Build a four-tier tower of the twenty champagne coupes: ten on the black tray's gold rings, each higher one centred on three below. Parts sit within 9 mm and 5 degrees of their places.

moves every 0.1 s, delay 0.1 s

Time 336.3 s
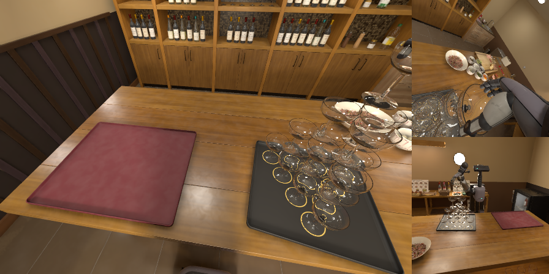C546 R601524327500600500596500527081t510493604i518587604m503588603r489586602e576520256

R496499499
hold
hold
hold
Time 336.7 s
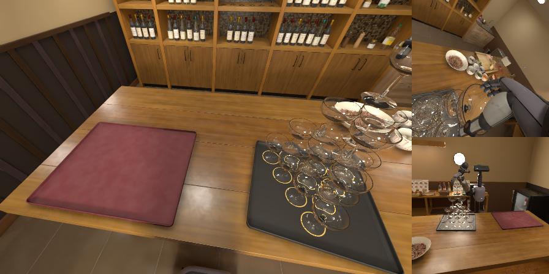C546 R600524327500600500596500527081t510493604i518587604m503588603r489586602e576520256

hold
R498505500499500499500
R497512500498500498500
R497519499
R498521499
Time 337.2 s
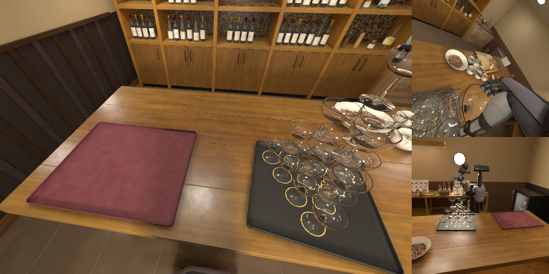C546 R600526327501600499596499527081t510493604i518587604m503588603r489586602e577521255

R498519499
R498515499
R498510499
R498506499
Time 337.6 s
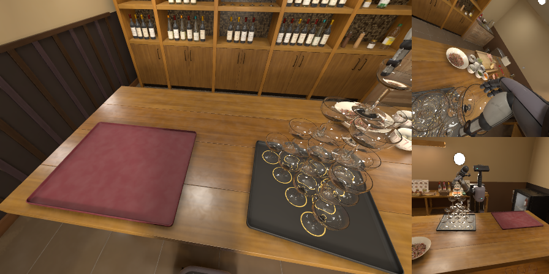C546 R600533327502600498596499527081t510493604i518587604m503588603r489586602e580522253

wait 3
Rt499509502i499497501m500497500r501497501
R499499500t500503500i500499500m500499500r500499500
Rt500499500i500501500m500501500r500501500
R500498500t500498500i500502500m500502500r500502500
R500496500t500497500i500503500m500503500r500503500
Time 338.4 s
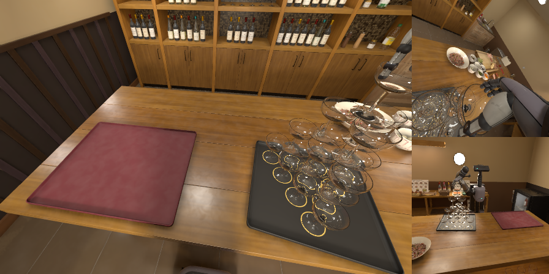C546 R600534327502600498596499527081t510491603i519589604m503589603r488587602e581522252

R500494500t500497499i500504499m500504500r500505500
R499489500t501491496i499508495m500509497r501511495
R497484500r501509496
R492479502t502494497i499505497m501505498
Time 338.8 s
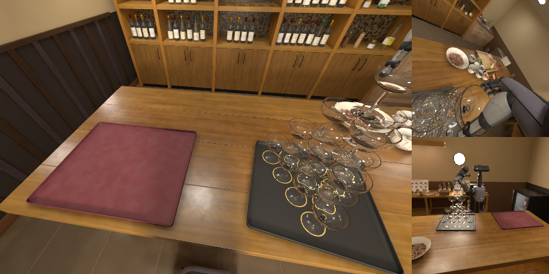C546 R600532327502600498596499527081t510487602i519593603m503593602r488592601e580522253

R484478504500499500500t500498499
R471481509500496500500t500500499e481496513
R458487512501491500500i500499500e484496511
R445495514501487500500t501500499e487496506
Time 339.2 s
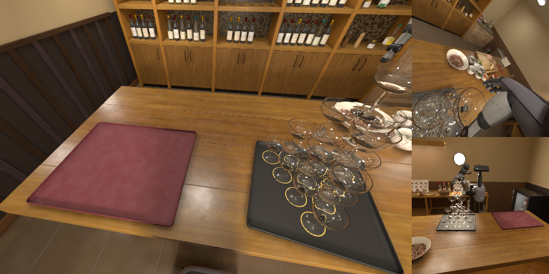C546 R595526329501600498596499529081t511482599i518598600m504598600r489598598e574520257

R436501513501483500500e488494502
R430506509500482500500e491494498
R427509505500481501500e493494497
R427513499500481501500e496494495
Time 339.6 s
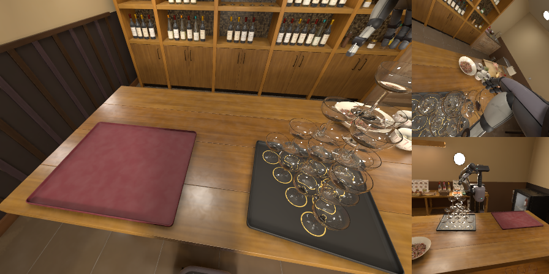C546 R576526333502600499589499545081t512482599i518597599m504598600r489598598e571518257

R429516494500481501500e498495493
R433519489501481501500e500496491
R438521485500483501500e502497491
R450519485500486501500e503498492
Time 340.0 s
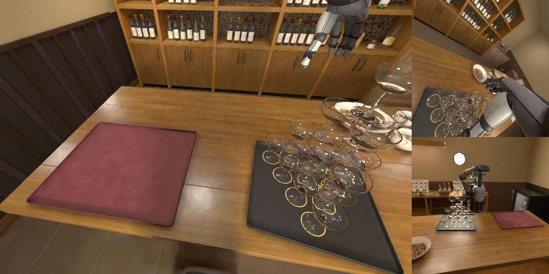C546 R557531332501600500579499561081t512482599i518597599m504598600r489598598e570517256

R462516486500489501500e503499495
R477510491500493501500
hold
hold
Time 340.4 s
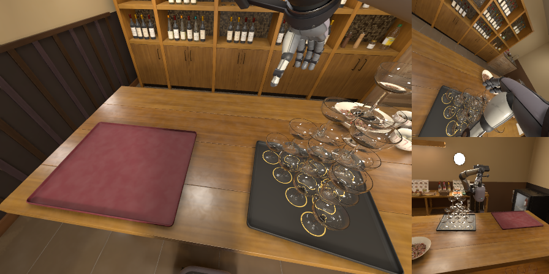C546 R543536328501600500570499571081t512482599i518597599m504598600r489598598e571516254

hold
hold
hold
hold
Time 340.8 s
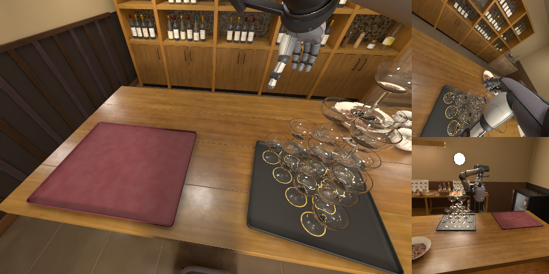C546 R543536327500600500570500572081t512482599i518597599m504598600r489598598e571516253

hold
hold
hold
hold
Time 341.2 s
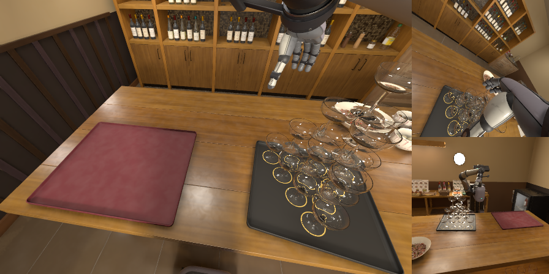C546 R543536327500600500570500572081t512482599i518597599m504598600r489598598e571516253

done
